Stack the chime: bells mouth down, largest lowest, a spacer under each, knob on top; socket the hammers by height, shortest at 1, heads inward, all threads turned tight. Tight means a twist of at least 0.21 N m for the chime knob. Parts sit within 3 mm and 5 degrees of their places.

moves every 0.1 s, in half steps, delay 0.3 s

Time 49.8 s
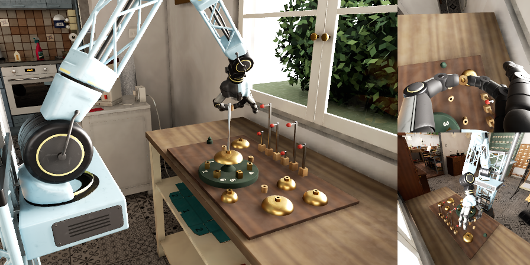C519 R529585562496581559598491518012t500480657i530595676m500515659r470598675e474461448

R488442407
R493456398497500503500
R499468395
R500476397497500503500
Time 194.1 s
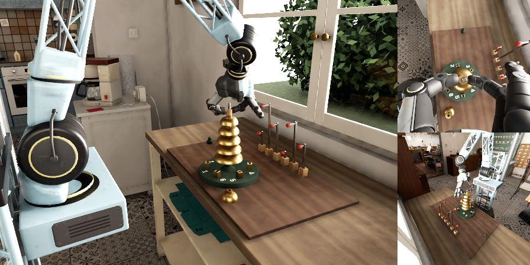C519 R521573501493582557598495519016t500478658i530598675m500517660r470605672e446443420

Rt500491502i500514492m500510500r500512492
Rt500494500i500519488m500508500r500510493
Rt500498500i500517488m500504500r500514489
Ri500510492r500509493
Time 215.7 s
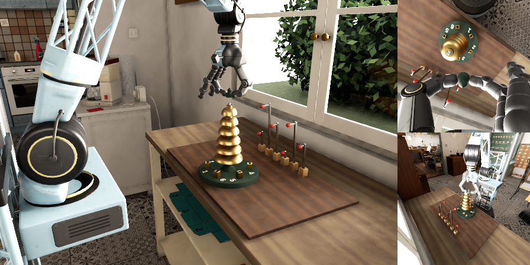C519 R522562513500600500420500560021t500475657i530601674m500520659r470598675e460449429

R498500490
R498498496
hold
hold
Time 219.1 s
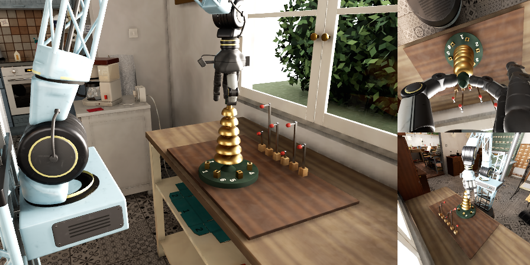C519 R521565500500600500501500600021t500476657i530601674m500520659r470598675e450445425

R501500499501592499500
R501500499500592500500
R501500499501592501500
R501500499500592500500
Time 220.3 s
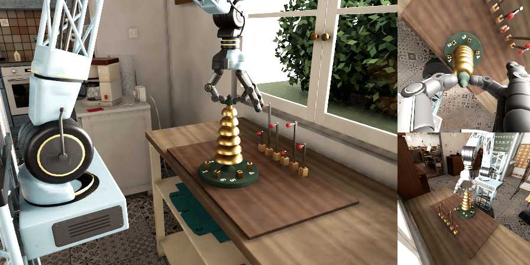C519 R521565500500600500590500457021t500476657i530601674m500520659r470598675e446444430

R499500499501592499500
R499500499501592501500
R499500499500590500500
R499500499500590500500
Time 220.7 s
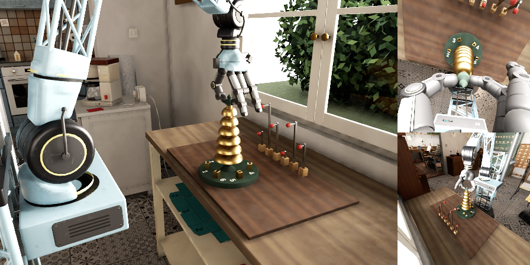C519 R521565500500600500546500411021t500476657i530601674m500520659r470598675e444444431

R499500499500590500500
R499500499501588499500
R499500499500578500500
R499500499500566500500
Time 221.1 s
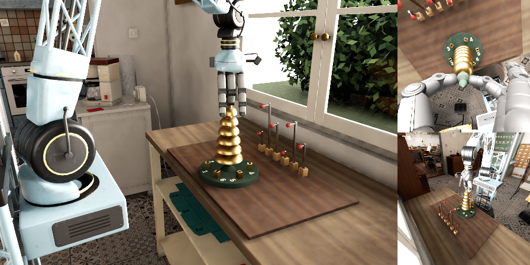C519 R521565500500600500484500401021t500476657i530601674m500520659r470598675e443444432

R500500500500542500500
hold
hold
hold
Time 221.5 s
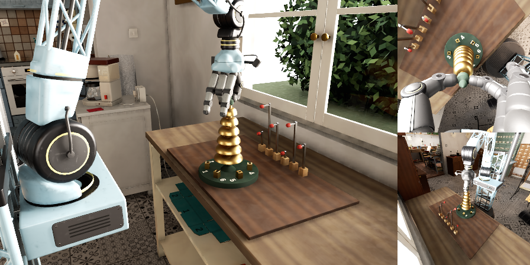C519 R521565500500600500442500419021t500475657i530601674m500520659r470598675e442444433

R499500499500504500500t500506497m500490496
R499500499500508500500t500501500m500499500
R500500500500508500500t500499500m500501500
hold
Rt500499500
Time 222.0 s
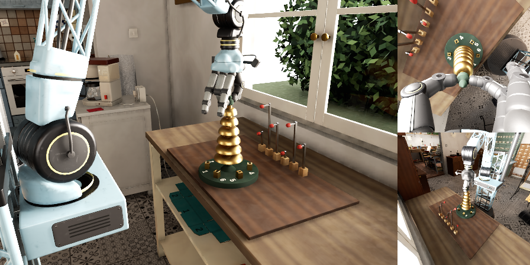C519 R521565500500600500439500421022t500475657i530601674m500520659r470598675e442444433

R499502499500496500500m500500499
R499502499500472500500t500495500m500504499
R500504497500444500500t500495500i500511493m500506500r500513492
R501504499500422500500t500495501i500517488r500515491
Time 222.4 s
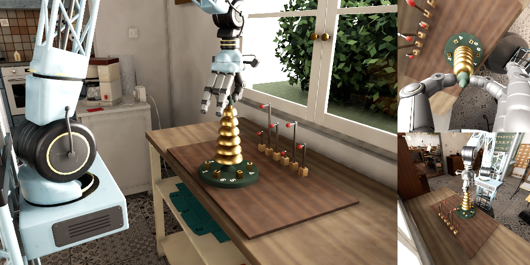C519 R521565500500600500437500422025t500473658i530601674m500522660r470598675e442444433

R501502499500412500500t500499500i500517488r500515490
R501500499500410500500t500501500i500513490m500501501r500512491
R500500500500410500500i500508494r500511491
R501500501500410500500r500509493e512502490
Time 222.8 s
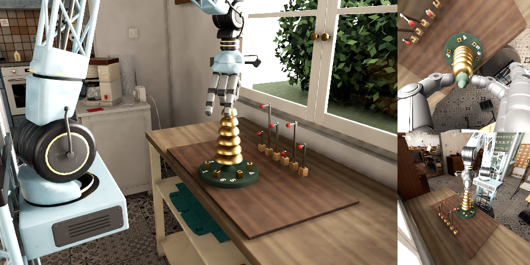C519 R521566500500600500473500404035t500469658i530613666m500527659r470611668e443444432

R501500501500408500500i500502498
R503500500500410500500
R500500500500410500500i500503498r500501499
R501500501499410499500
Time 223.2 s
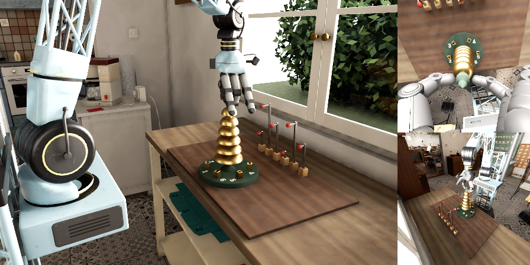C519 R521566500500600500528500404035t500470658i530624658m500528660r470622659e444444431

R500500500499410499500i500502498
R500500500500410500500
R500500500499410501500
R501500501499408501500
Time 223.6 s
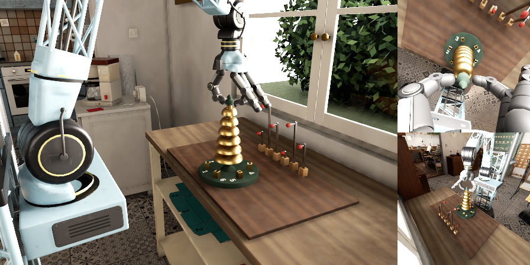C519 R521566500500600500584500446035t500470658i530624657m500528660r470624657e446445429

R501500501500408500500
R499498501500410500500
R500498500500410500500
R499500501500410500500
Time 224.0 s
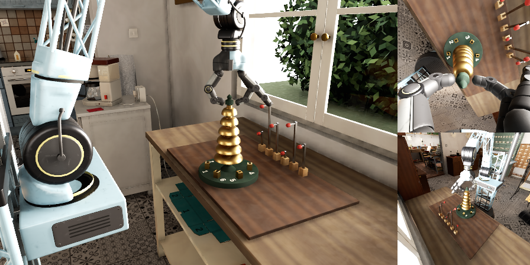C519 R521566500500600500600500508035t500470658i530625657m500528660r470625657e447445428

R499500501500410500500
R499500501500410500500
R499500501500410500500
R500500500500410500500
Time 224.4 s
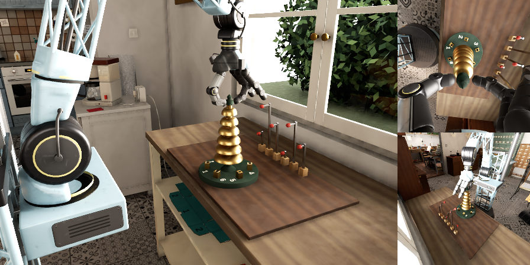C519 R521566500500600500581500559035t500470658i530625657m500528660r470625657e448445427

R499500499500410500500
R499500499500410500500
R499500499497410500500
R499500499497410500500
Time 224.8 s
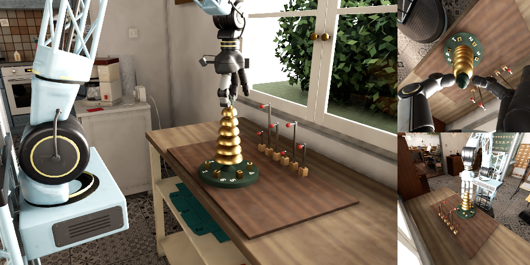C519 R521566501500600501522499598035t500470658i530625657m500528660r470625657e450445425

R499500501500408500500
R500500500500410500500
R500500497500410500500
R499500499500410500500
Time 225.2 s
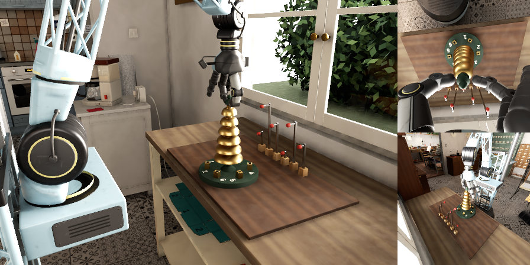C519 R520566500500600500460500592035t500470658i530625657m500528660r470625657e451445424

R500500497500410500500e514502485
R499500499500410500500
R499500499500410500500
R500500500499410499500
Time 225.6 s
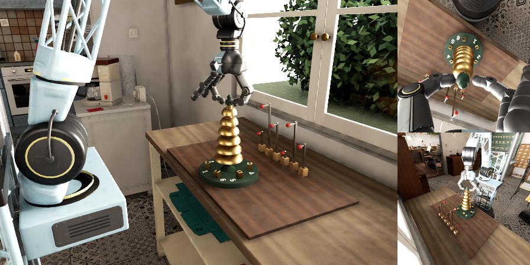C519 R520566500500600500413500550035t500470658i530625657m500528660r470625657e453445422

R501500499499410499500
R501500499500410500500
R500500497500420500500
R501500499500434500500
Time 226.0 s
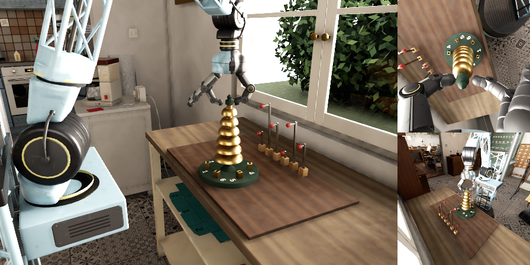C519 R520566500500600500401500488035t500470658i530625657m500528660r470625657e455446419

R500500500500460500500
R500500500500484500500
hold
hold
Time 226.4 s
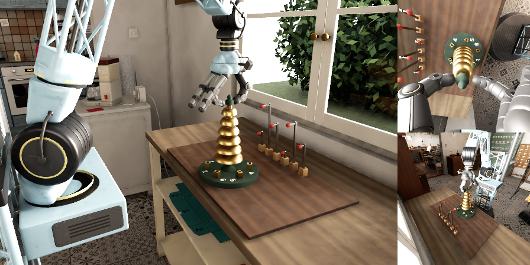C519 R520566500500600500420500440035t500470658i530625657m500528660r470625657e457446417

hold
R500498500500496500500t500503500m500497500
R497498500500494500500t500505500m500495500
Rm500495500
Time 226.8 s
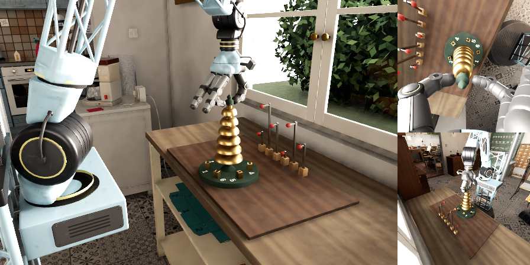C519 R520566500500600500422500438035t500470658i530625657m500528660r470625657e457446417

Rt500499500m500495500
Rm500495500
R499502499500504500500m500495500
R500500500500528500500m500495500
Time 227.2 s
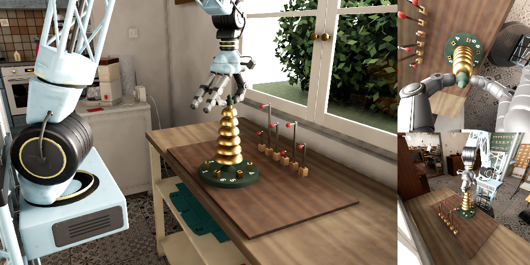C519 R520566500500600500424500436027t500472658i530625657m500523660r470625657e457446417

R500500500500556500500t500503499m500497498
R500500503500576500500t500509497i500494505m500490495r500495504
R500500503500586500500t500513495i500493506m500483490r500493506
R500500503500590500500t500513494i500493506m500481489r500493506
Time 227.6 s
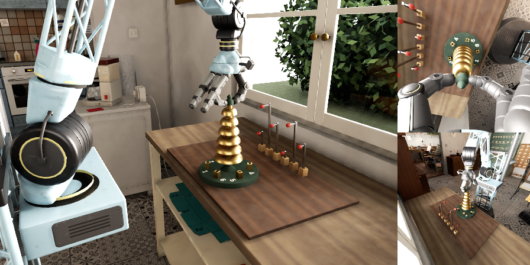C519 R520566500500600500416500445025t500471658i530625657m500519661r470625657e456446418

R499498501500592500500t500513494i500492506m500480489r500492506
R500498503500592500500t500513494i500492506r500492506
R501498501501592499500i500492506r500492506
R501498501501592499500i500492505r500492505
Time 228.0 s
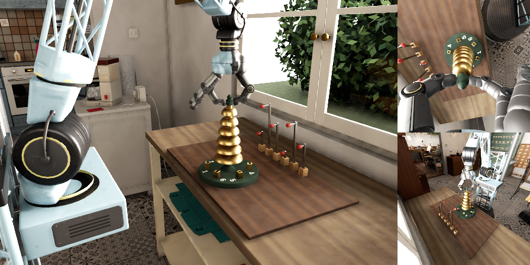C519 R520566500500600500401500510021t500474657i530616664m500518659r470617664e454445421

R500498500500592500500i500492505r500492505
R501500501501592501500i500493504r500493504
R503498500500592500500i500493504r500493504
R501498499500592500500
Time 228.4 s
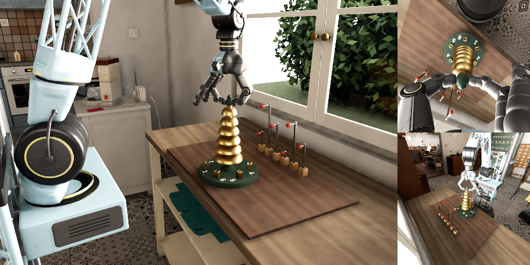C519 R520566500500600500427500568021t500474657i530606671m500518659r470606671e452445423

R501500499500592500500i500496502m500479489r500495502
R501498499500592500500
R501498499500592500500i500498501r500497501
R501500499500592500500i500498501r500497501
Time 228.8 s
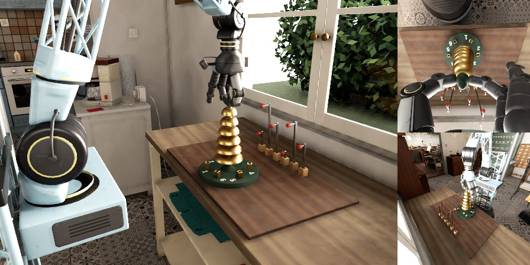C519 R520566501500600500483500599020t500474657i530600675m500518660r470599675e450445425

R501498499500592500500
R500498497500592500500
R500498497500592500500
R500498497500592500500
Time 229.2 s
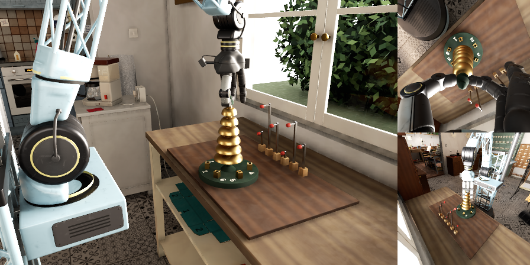C519 R521566501500600500546500589020t500475657i530598676m500518660r470595676e449445427

R500500497500590500500
R500498497500590500500
R500498497500592500500
R498500496500592500500
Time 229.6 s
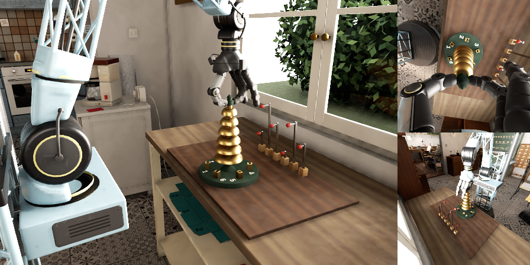C519 R521567500500600500590500544020t500475657i530597676m500519660r470595676e448445428

R498498496500592500500
R498498496500592500500
R497500497500592500500
R497498497501592499500
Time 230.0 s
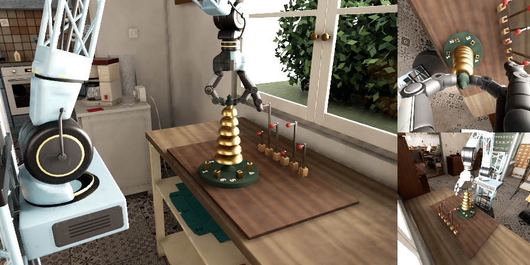C519 R521567500500600500598500481020t500475657i530597676m500519660r470595676e446445429

R497498497503592500500
R497500497501592501500
R499500499501590501500
R499498499500588500500
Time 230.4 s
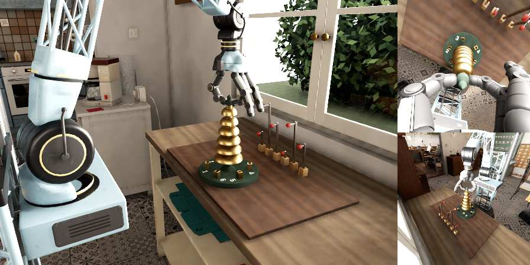C519 R521567500500600500567500426020t500475657i530597676m500519660r470595676e445444431

R496498499500588500500
R497500500500588500500
R497498500501586499500
R497498500501578499500
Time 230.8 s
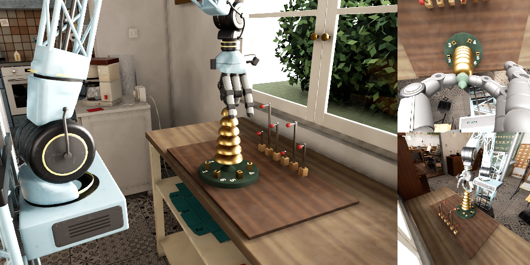C519 R521567500500600500511500401020t500475657i530597676m500518660r470595676e444444432

R497498500500564500500
R500500500500538500500
hold
R500498500
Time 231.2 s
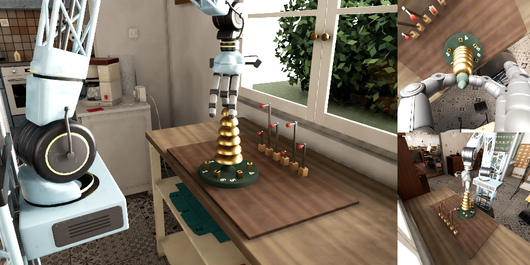C519 R521567500500600500457500410020t500475657i530597676m500518660r470595676e442444433

hold
hold
hold
hold
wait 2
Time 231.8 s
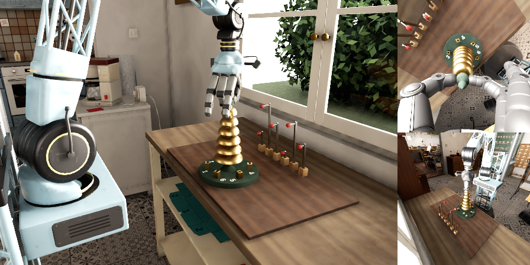C519 R521567500500600500452500412020t500475657i530597676m500518660r470595676e442444433

R500498500500504500500t500506497m500489495
R499498501500508500500t500499500m500499500
R499498501501508499500m500500501
R500498500m500500499
Rt500499499m500500499
R500500500500496500500m500500499
R500500500500472500500t500495500i500502499m500504499r500502499
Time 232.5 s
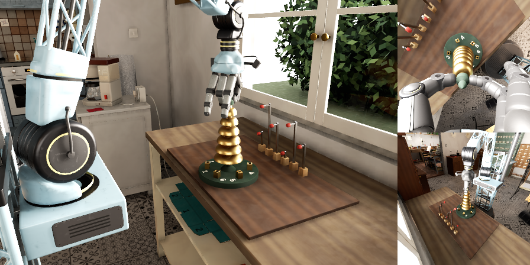C519 R520566500500600500449500414024t500473658i530597676m500520661r470595676e442444433

R500500500499446501500t500494501i500514492m500508499r500514492e511500491
R501500499499424501500t500496501i500517490r500520489
R503500497500416500500t500499500i500516490m500504500r500518489
R500500500500412500500t500502500i500512491m500500501r500513491
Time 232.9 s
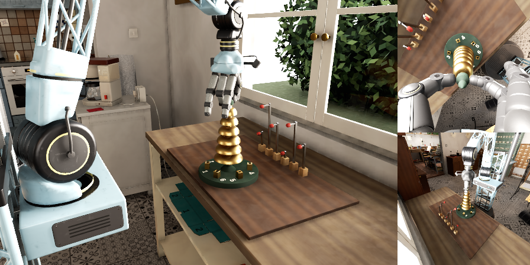C519 R520566500501600500459500409029t500470657i530598675m500523660r470596675e443444432

R500498500500412500500i500509493r500511492
R503500500500410500500t500502500r500508494
R503500500500410500500i500505496
R500500500499412501500i500505496r500501499
